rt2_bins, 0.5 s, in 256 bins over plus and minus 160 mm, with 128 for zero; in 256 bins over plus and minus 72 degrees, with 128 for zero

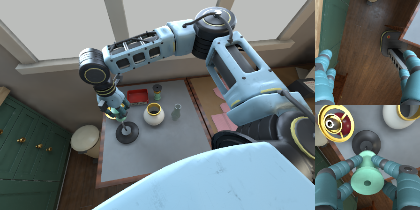R 405 -10 210, 0 -1 -100, -68 -74 0, 12, tips 19 -15 129, 19 14 130, -19 15 130, -19 -14 130. L 299 459 461, 0 0 -100, 0 -100 0, 112, tips 19 66 131, 19 -66 131, -19 -66 131, -19 66 131. Base. Head -28 56. Camera 116 -31 625, 49 -27 -83, -47 -88 0

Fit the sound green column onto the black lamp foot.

0 128 129 121 128 128 131 255 128 128 128 128 128 128 128 128 128 128 128 128 128 128 128 128 128 128 0 128 128 128 128 128 128 128 128 128 128 128 128 128 128 128 128 128
